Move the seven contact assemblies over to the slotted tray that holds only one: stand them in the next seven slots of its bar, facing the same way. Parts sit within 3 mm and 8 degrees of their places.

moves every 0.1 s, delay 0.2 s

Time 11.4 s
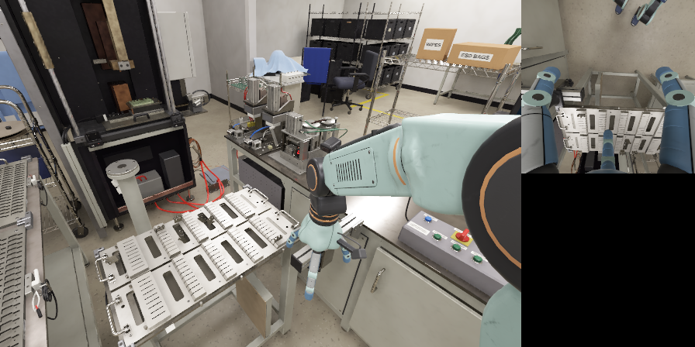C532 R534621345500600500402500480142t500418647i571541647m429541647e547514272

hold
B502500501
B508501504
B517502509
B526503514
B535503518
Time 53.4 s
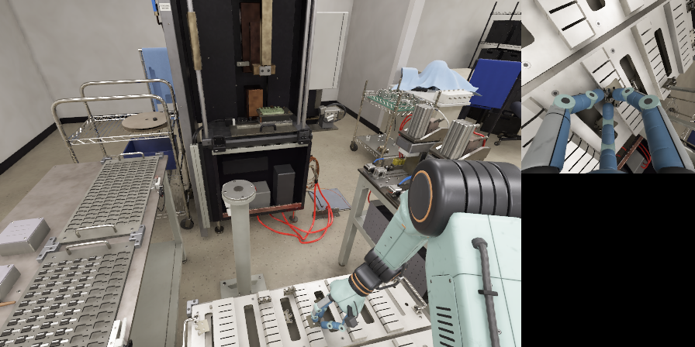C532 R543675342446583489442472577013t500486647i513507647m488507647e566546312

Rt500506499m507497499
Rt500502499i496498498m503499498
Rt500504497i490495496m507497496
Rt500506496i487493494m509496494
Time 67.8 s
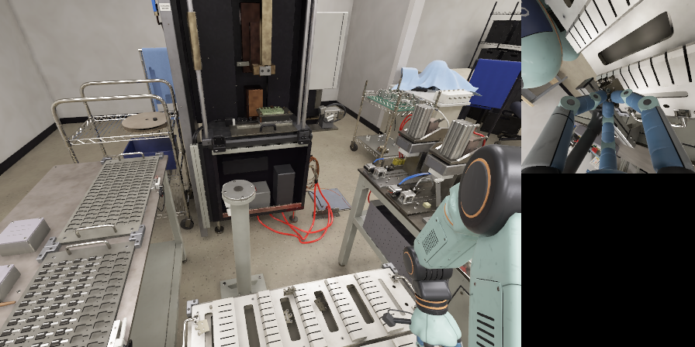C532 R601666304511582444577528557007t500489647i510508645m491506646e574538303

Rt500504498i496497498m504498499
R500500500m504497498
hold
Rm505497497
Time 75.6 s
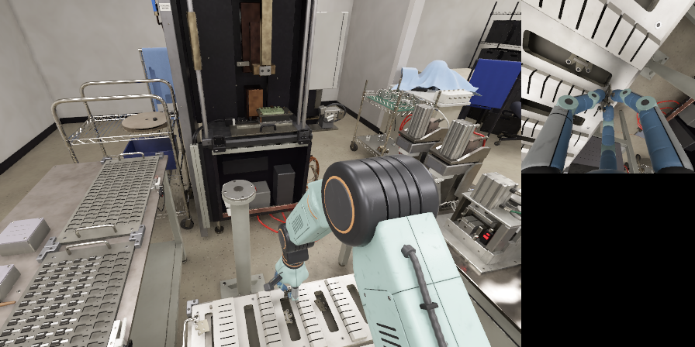C532 R523674363500600506480494598014t500486647i510506647m483510647e536543309

Rt500502499i498498499m502499499
Rt500506497i496497496m506496497
Rt500507496i495496495m508495496
Rt500507497
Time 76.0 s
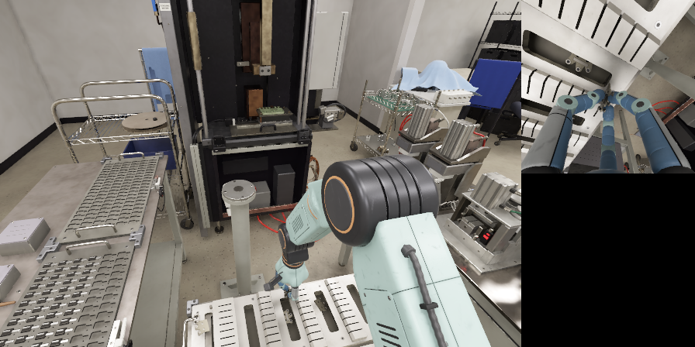C532 R523674363500600506480494598010t500486647i505504646m484510647e536543309

R500499500i497496498
R500496500m502497499
R500493500m501497499
R500489500
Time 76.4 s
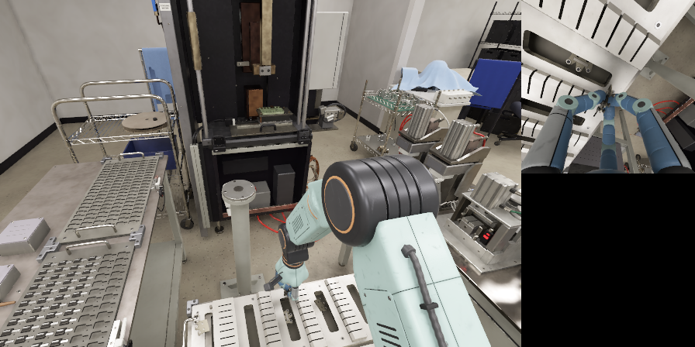C532 R523673363500600506480494598005t500488646i503504644m489508645e536543308

R500487500
R500488500
R500492500i499495498
hold
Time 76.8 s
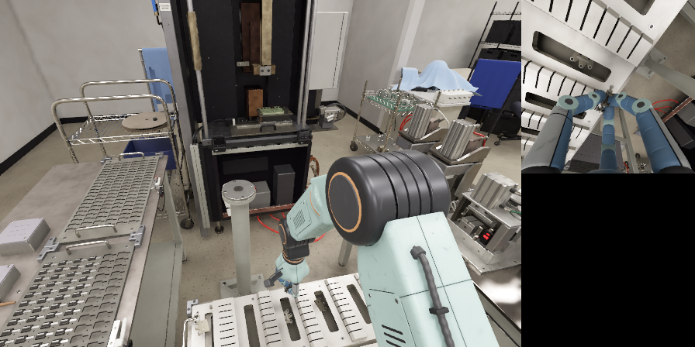C532 R523668363500600506480494598005t500488646i503504644m489508645e537540306

hold
R500500500
hold
R503497499
R509493498500500501500
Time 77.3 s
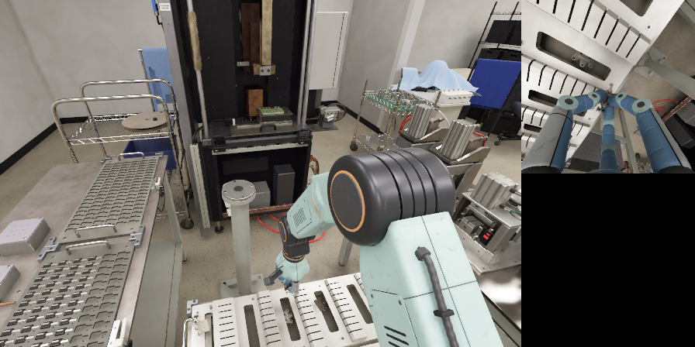C532 R523668363500600506480494598005t500488647i503504644m489508645e537539306

R519490495t500506497i500494499m500498500
R531489492500500501500
R543491489500501502500
R552494487501502502500
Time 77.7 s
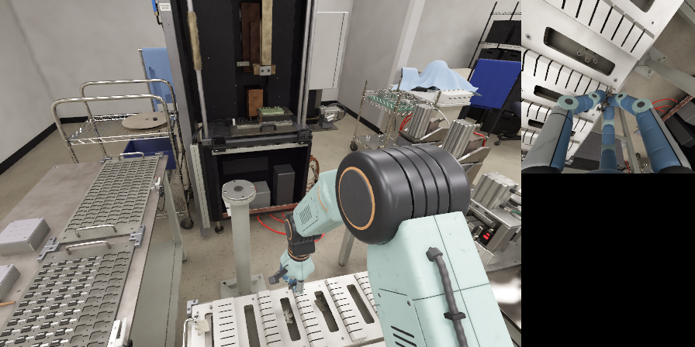C532 R529665361499600506480494598005t500488646i503504644m489508645e542535303

R555498486
R552501486501501501500
R541506489501502500500
R529513492
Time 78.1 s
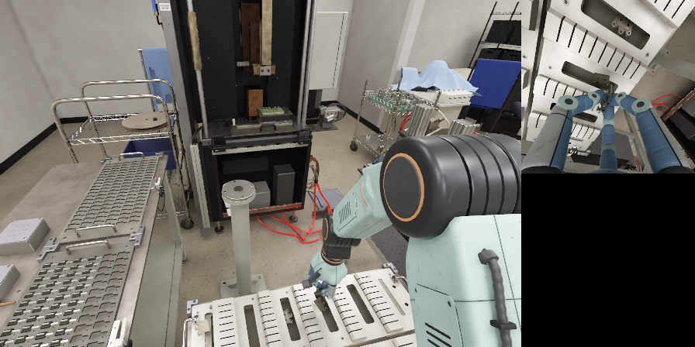C532 R551663356496600508482492598005t500487647i503503645m489508645e553531300

R515516494
R506515497500500500500
R501510499t500507497m499498500
hold
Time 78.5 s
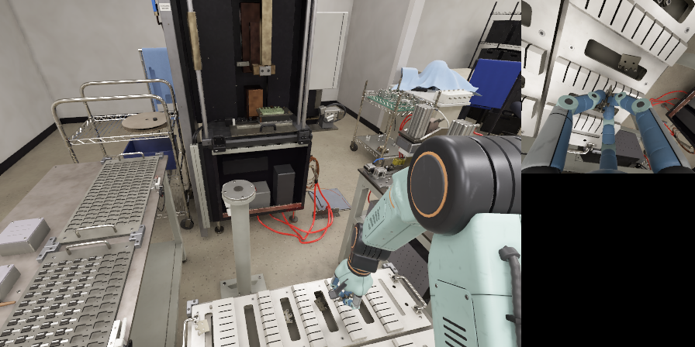C532 R562668353496600508484491598005t500487647i503503645m489508645e558534302

hold
hold
R500501499501501499500
R500503499502502499500
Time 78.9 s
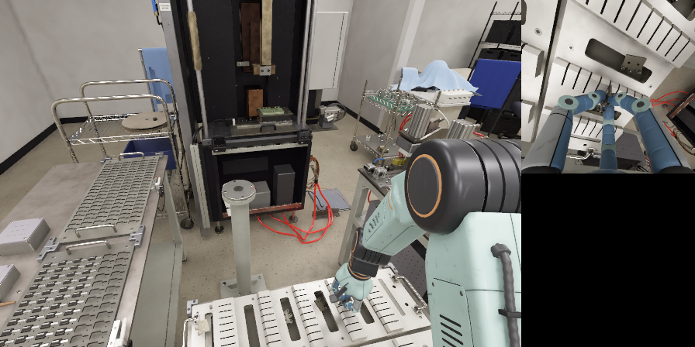C532 R562670353496600508484491598005t500487647i503503645m488508645e558534303

R500504500502502500500
R500504500
R500503500
R500502499
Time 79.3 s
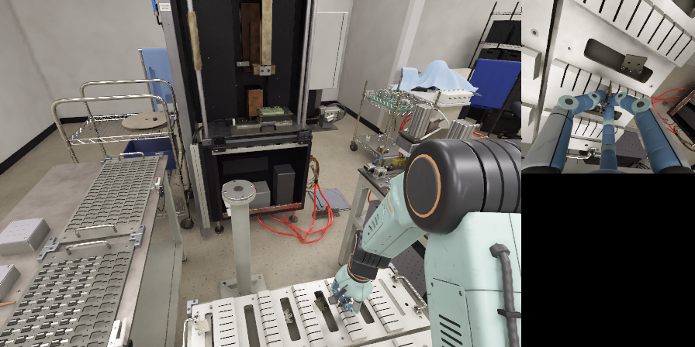C532 R562671353497599511486489598005t500487647i503503645m488508645e558535303

R500501498499500500500
R500501499497500499500
R500501501493500499500
R499502504488500498500
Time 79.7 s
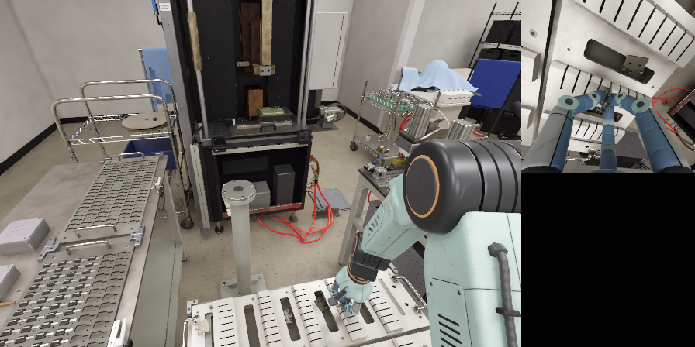C532 R562672352497599510486490599005t500488647i503504645m488507645e557535304

R499502505488500497500
R499504504491500498500
R500505503494500499500
R500504502497500499500
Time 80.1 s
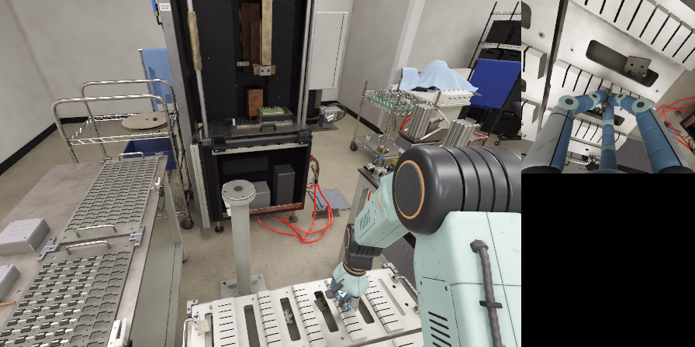C532 R562673353500600495486505599005t500488646i503504645m488507645e556540308

hold
R500500500
hold
Ri499496498m499498500
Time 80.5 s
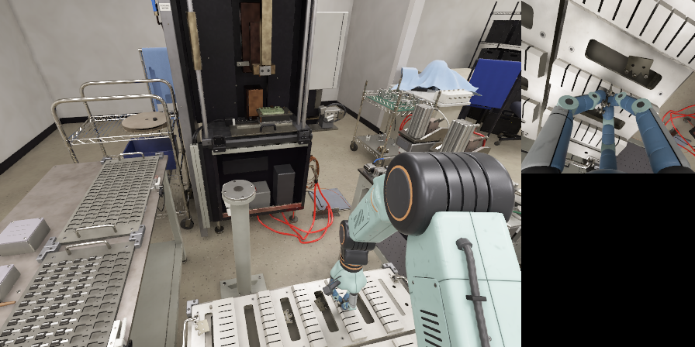C532 R562674354501600490487510599005t500488646i503504645m488507645e556542310

Rt500503499i500498499m500499500
Rt500499500i501500500m499500500
Rt500497500i503501500m498501500
Rt500495500i504502501m496502500
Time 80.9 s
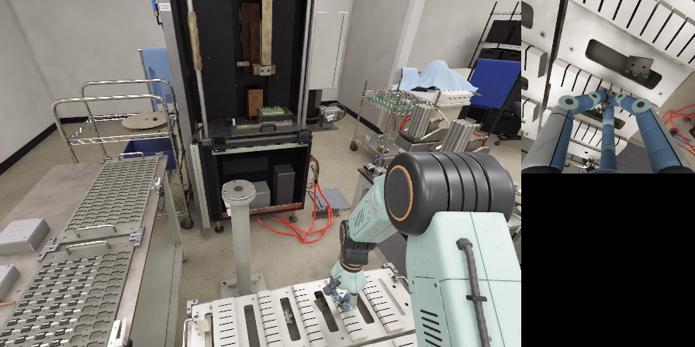C532 R562674354501600491487509599006t500487647i503504644m488508645e556542310

Rt500491499i514507501m491505500
Rt500493500i513506502m492504501
Ri511505501m496502501
Ri506502501m500500501
